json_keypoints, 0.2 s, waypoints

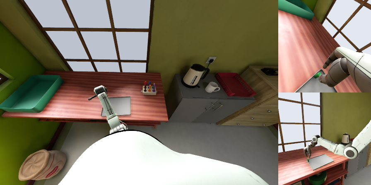R 727 164 877, 0 0 -100, 98 18 0, 12, tips 20 34 149, 20 79 150, 8 52 89, -13 48 80. Camera 102 -23 1650, 59 -19 -79, -30 -95 0
{"arm": {"points": [727.7, 163.3, 997.1, 711.4, 160.8, 877.2, 743.4, 166.5, 877.1], "thumb": [19.7, 34.1, 148.5], "index": [20.4, 79.0, 149.9], "middle": [8.4, 52.3, 88.9], "ring": [-13.3, 48.0, 79.7]}}

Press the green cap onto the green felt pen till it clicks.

{"arm": {"points": [727.3, 163.8, 994.5, 711.1, 161.7, 874.5, 743.4, 167.5, 874.5], "thumb": [19.6, 33.9, 148.5], "index": [20.1, 79.0, 149.8], "middle": [8.3, 52.4, 89.1], "ring": [-13.3, 48.0, 79.8]}}
